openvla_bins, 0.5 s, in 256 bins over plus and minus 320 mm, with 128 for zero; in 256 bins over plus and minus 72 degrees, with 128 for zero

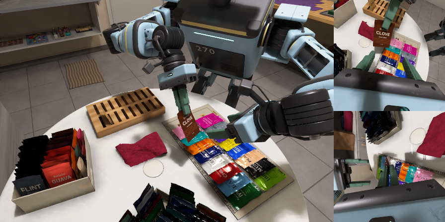R 50 -1 581, 22 97 3, -68 13 72, 5. L 146 40 530, -46 18 87, 75 -44 49, 76. Base. Camera 570, 0 -75 -66

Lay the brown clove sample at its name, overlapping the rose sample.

150 134 123 127 152 124 14 128 128 128 128 128 128 177 128 128 128
